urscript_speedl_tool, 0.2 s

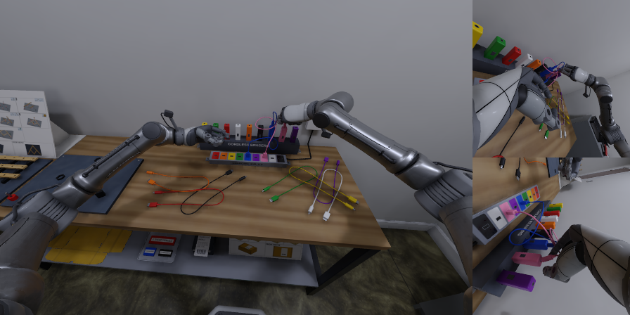R 218 396 657, 5 69 72, -99 -4 11, 10, tips 15 32 134, 16 70 135, 7 47 83, -11 43 71. L -36 363 490, 90 7 -42, -39 -27 -88, 15, tips 16 -29 122, 18 -73 123, 7 -47 80, -11 -43 71. Base. Head 4 42. Camera 557, 0 67 74, 100 0 0

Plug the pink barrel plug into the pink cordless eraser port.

speedl(in_tool([0.000, 0.000, 0.000, 0.00, 0.00, 0.00]), a=5) # right
rq_move(233) # right
set_thumb([0.000, 0.000, 0.000]) # right
set_index([0.000, 0.000, 0.000]) # right
set_middle([-0.003, -0.001, -0.011]) # right
set_ring([0.000, 0.000, 0.000]) # right
speedl(in_tool([0.000, 0.000, 0.000, 0.00, 0.00, 0.00]), a=5) # left
rq_move(220) # left
set_thumb([0.000, 0.000, 0.000]) # left
set_index([0.000, 0.000, 0.000]) # left
set_middle([0.000, 0.000, 0.000]) # left
set_ring([0.000, 0.000, 0.000]) # left
set_base([0.000, 0.000, 0.00])
set_head([0.00, 0.00])
